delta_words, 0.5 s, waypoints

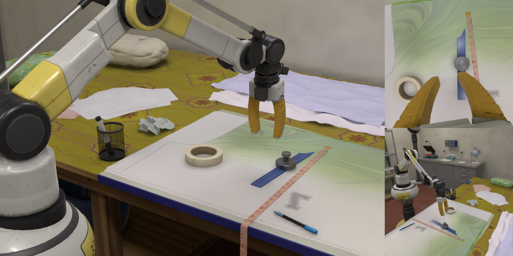R 199 703 1677, 4 99 15, 86 4 -50, 49. Camera 813, -1 38 93, 100 2 0

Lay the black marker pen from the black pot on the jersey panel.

R left 141 up 25 away 13 tipaway 16 ccw 32 tipright 1 close 1
